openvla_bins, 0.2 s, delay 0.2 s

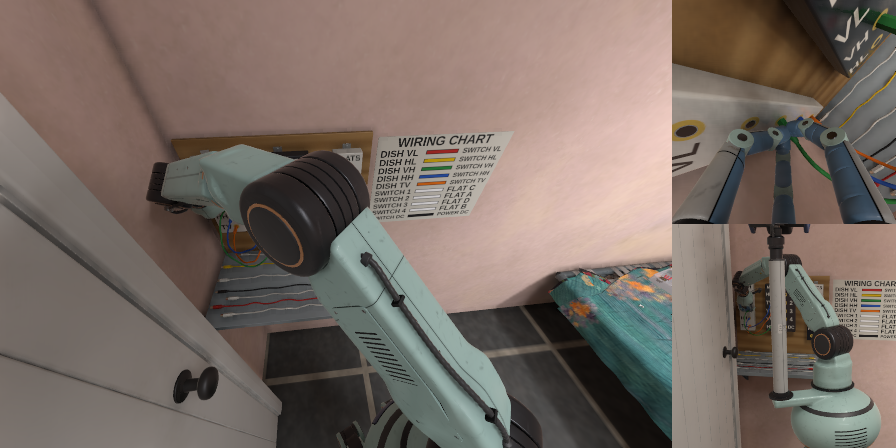R -338 -56 679, -11 6 99, 12 99 -5, 0, tips 0 0 142, 9 6 145, -9 4 146. Base. Head -25 43. Camera 1544, 0 -73 -69

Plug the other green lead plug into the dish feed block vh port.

129 132 124 128 128 128 65 128 128 128 128 128 128 128 128 128 128 128 128 128 128
